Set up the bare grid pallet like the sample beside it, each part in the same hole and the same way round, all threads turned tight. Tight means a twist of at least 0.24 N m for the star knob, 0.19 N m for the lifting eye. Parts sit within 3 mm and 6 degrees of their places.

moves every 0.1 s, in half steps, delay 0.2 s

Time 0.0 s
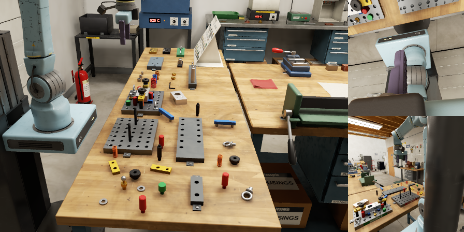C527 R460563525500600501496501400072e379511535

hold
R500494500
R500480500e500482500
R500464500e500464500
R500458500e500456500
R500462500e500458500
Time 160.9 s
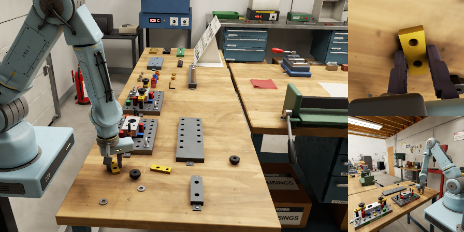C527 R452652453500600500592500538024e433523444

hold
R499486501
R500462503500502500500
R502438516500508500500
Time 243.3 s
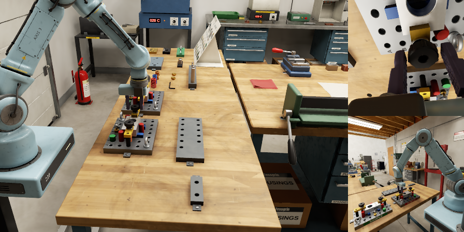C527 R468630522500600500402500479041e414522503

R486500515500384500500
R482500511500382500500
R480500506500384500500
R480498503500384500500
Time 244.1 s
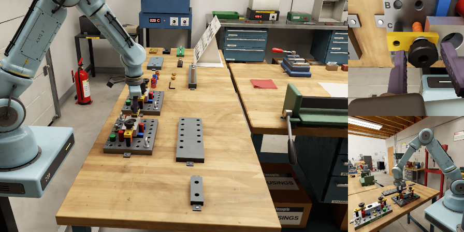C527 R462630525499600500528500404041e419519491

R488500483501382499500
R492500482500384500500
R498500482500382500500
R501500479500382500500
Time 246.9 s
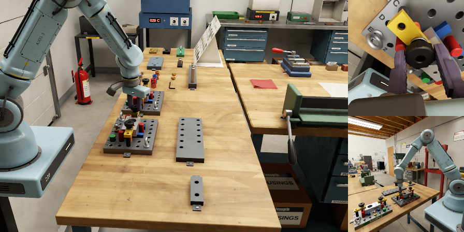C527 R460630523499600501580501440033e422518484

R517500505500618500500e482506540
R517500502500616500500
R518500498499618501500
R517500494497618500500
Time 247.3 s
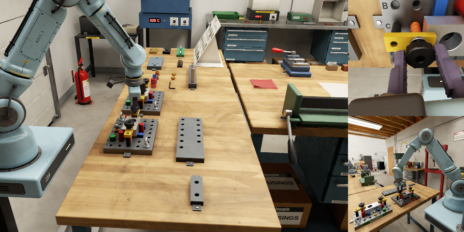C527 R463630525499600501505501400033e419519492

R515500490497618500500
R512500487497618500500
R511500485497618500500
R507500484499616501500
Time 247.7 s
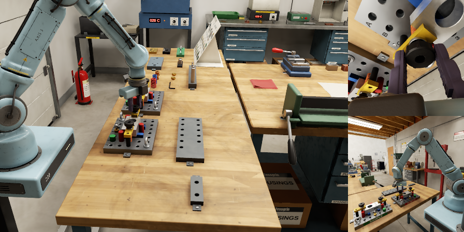C527 R467630523499600501426500433033e416521499

R502500483499616501500
R498500482499616501500
R495500482499616501500
R491500483499616501500
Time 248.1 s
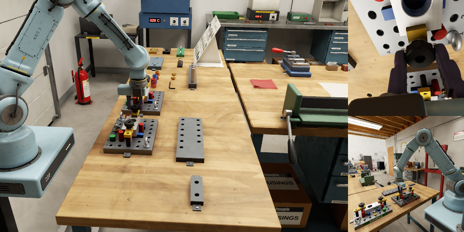C527 R468630520500600501401499514033e412522505

R491498489499594501500
R494498495499550501500
hold
hold
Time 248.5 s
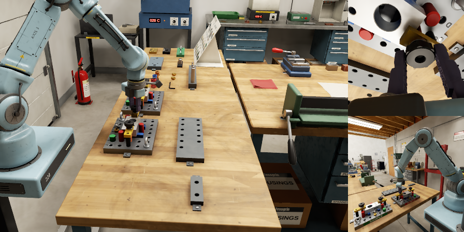C527 R466631518500600501437499578033e407524513

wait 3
R499496499
hold
hold
R501496496500494500510
R504496496500482500508
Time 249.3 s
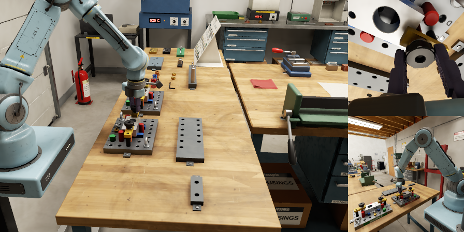C527 R466631518499600501438499579033e407525513

R509498503501444501500
R512502514499404501500
R509502517500386500500
R505500521501382501500
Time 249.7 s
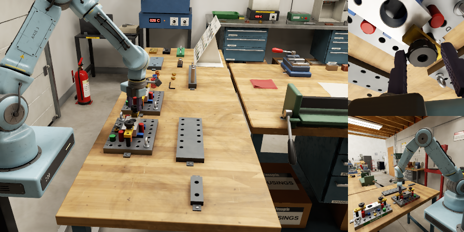C527 R468630518499600500412499548041e410523509

R501500520501384501500
R498500520500382500500
R492500517501384499500
R488500516501384499500
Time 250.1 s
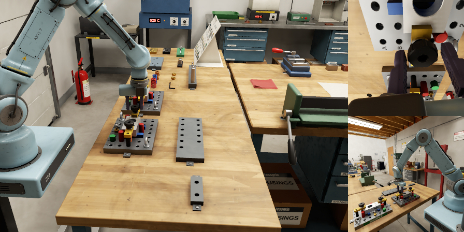C527 R468630522499600500407499463041e415522502

R485500513500382500500
R482500511500386500500
R482500505501384501500
R480500501501382501500
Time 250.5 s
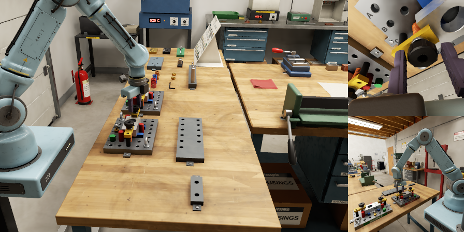C527 R465630525499600500469500405041e417520496

R481500496500384500500
R481500494501384499500
R483500489501384499500
R485500486500384500500
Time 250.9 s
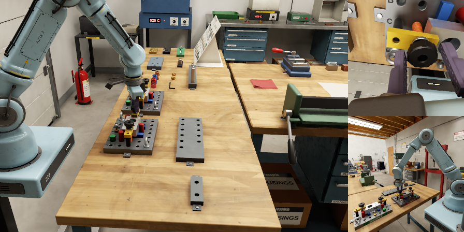C527 R462630525499600500544501410041e420519491

R491500483500382500500
R494500480501382501500
R498500479501384501500
R502500480501386499500
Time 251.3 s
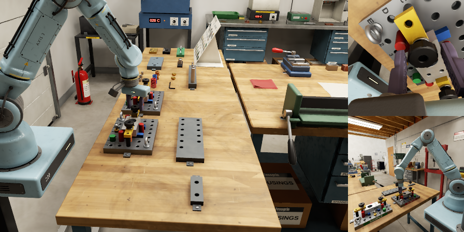C527 R459630522499600500597501477041e423518483

R505500483501386499500
R509500484501386499500
R514500488501390501500
R517500494501394501500
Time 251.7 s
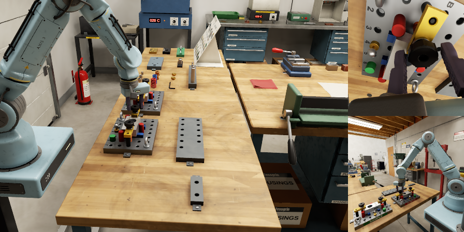C527 R460630518499600500581500559041e427519474

R513500498500428500500
R504502498500470500500
hold
hold
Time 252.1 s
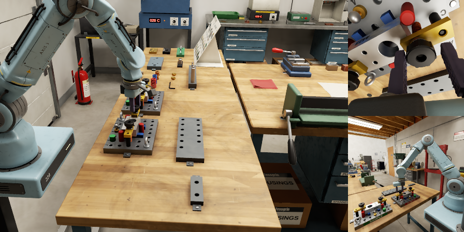C527 R462630516499600500530500595041e432522467

hold
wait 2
R500502500
hold
hold
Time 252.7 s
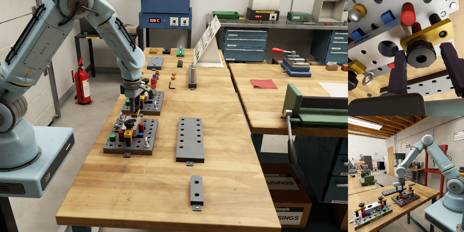C527 R462630516499600501530500595041e433522466

hold
R500500503500506500460
R499500504500518500500
R495500506500554500500
R489500509499592499500
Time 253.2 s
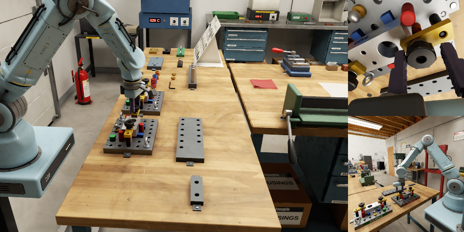C527 R462630516499600500533500594035e432522467

R489500512499610499500
R491500513500614500500
R493500516500614500500
R498498517499612501500
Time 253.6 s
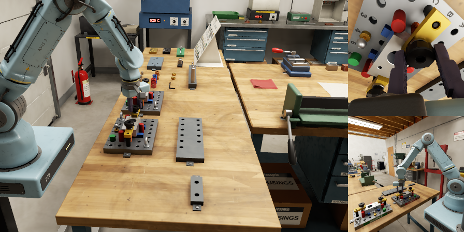C527 R461630518499600500578500563033e429520472

R501498517499616501500
R503498517499612501500
R508498515500614500500
R510498512500612500500
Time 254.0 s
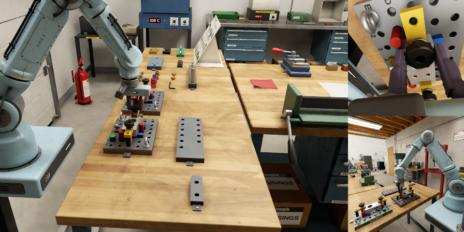C527 R460631521499600500599501483033e424518480

R515498511500612500500
R514498508499612501500
R517498505499612501500
R517498502500614500500
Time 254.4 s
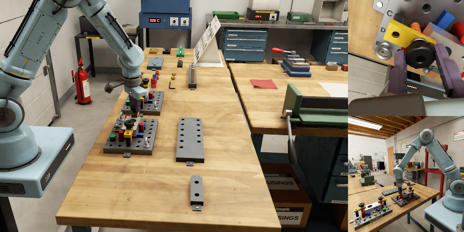C527 R461631524499600501552501415033e421519488

R517498497499612499500
R517500494499612499500
R514498491497612500500
R514498488497612500500e480508536
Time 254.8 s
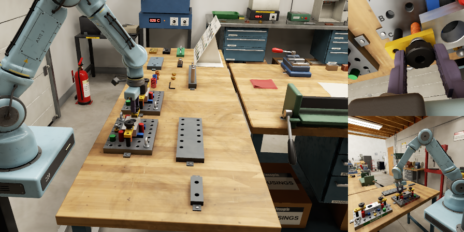C527 R465631525499600501471501404033e418520495

R511498485499616501500e480508536
R507498484500614500500
R502500486500604500500
R498500487499594501500
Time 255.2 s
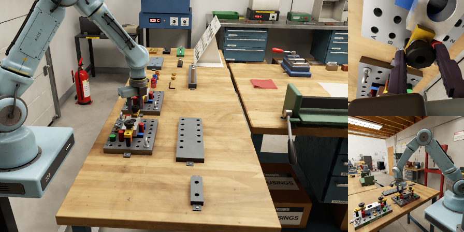C527 R468631522499600501410500457033e414522502

R498500487499584501500
R497500489500570500500
R497500492500558500500
R497500494500546500500
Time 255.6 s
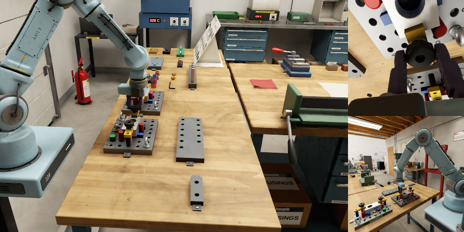C527 R468631520499600500403499525033e411523508

R497500497500526500500
R499500499500510500500
hold
hold
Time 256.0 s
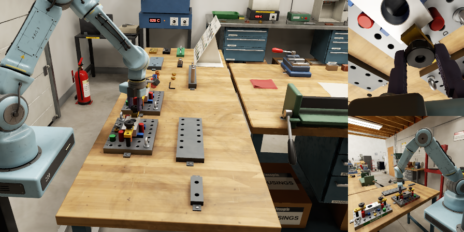C527 R467631518499600501416499555033e409524510

R500500500500500500539
hold
hold
hold
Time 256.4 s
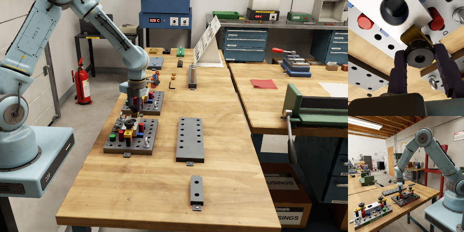C527 R467631518499600501417499556033e409524510

hold
hold
R500500500
R501498499
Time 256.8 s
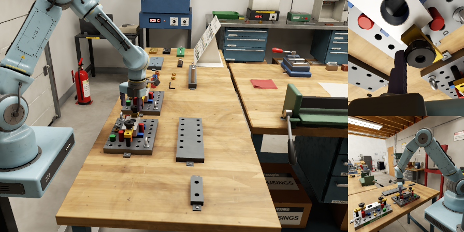C527 R467631518499600501417499556072e409524510

R501492499
R501474499500496500500
R500452500500490500500
R500426500500474500500
R500408503500458500500
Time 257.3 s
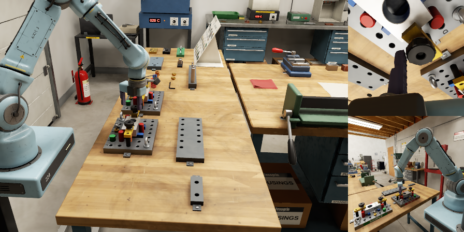C527 R467628518499600501416499555072e408523509

R500398500499446499500
R500404500499442499500
R499428501500438500500
R500458500499440501500
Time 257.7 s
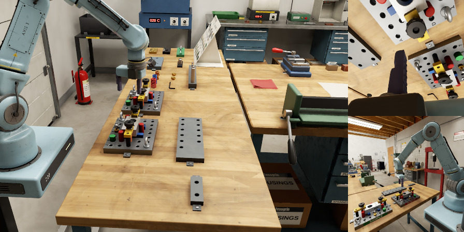C527 R467610518500600501404500529072e401515500

R501482501497462500500
R501494501500486500500
R499500501500498500500
hold
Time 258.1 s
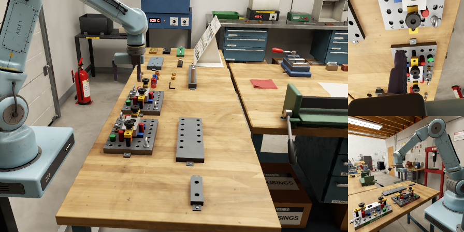C527 R467599518500600500400500490072e399511493

hold
hold
hold
hold
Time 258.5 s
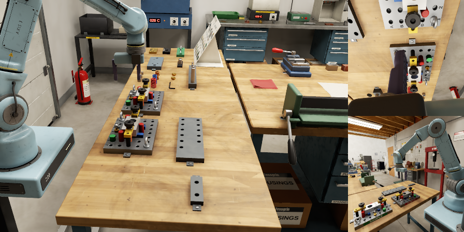C527 R467599518500600500401500489072e399511493

hold
hold
hold
hold
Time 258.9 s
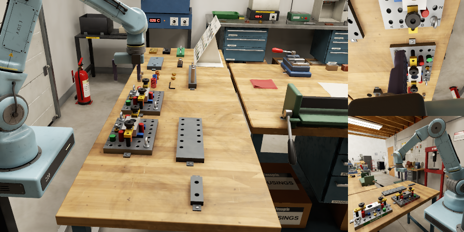C527 R467599518500600500401500489072e399511493

hold
hold
hold
hold
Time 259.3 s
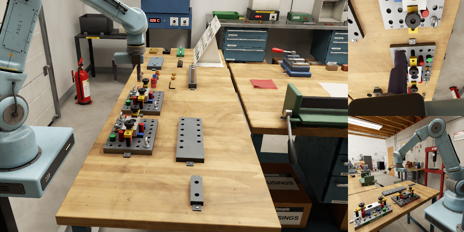C527 R467599518500600500401500489072e399511493

done
